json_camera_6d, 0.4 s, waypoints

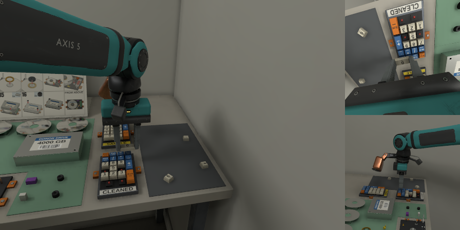R -117 76 560, -7 89 45, -96 6 -26, 35. Camera 379, 7 -89 -45
{"arm": {"position": [-0.117, 0.076, 0.560], "rotation": [0.257, 0.453, -0.853, -0.964, 0.059, -0.259], "gripper": 0.035}}

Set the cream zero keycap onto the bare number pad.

{"arm": {"position": [-0.140, 0.122, 0.477], "rotation": [0.238, 0.455, -0.858, -0.969, 0.051, -0.242], "gripper": 0.000}}
